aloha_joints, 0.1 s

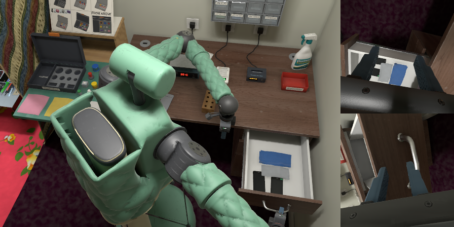R joints 47 92 -112 118 -82 -27 46, 433 -530 122, 76 34 -55, -43 -38 -82, 32. L joints 73 19 -91 130 74 -95 62, 434 -101 353, -1 0 -100, 75 66 0, 60. Torso joints 698. Base. Camera -247 -638 1673, 33 49 -81, 79 -62 -5
[1.282, 0.329, -1.590, 2.274, 1.288, -1.660, 1.089, 0.55, 0.815, 1.611, -1.947, 2.067, -1.438, -0.475, 0.803, 0.29, 0.698, 0.000, 0.000, 0.000]

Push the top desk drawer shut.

[1.282, 0.329, -1.590, 2.274, 1.288, -1.660, 1.089, 0.55, 0.788, 1.567, -1.960, 2.036, -1.430, -0.518, 0.790, 0.29, 0.698, 0.000, 0.000, 0.000]
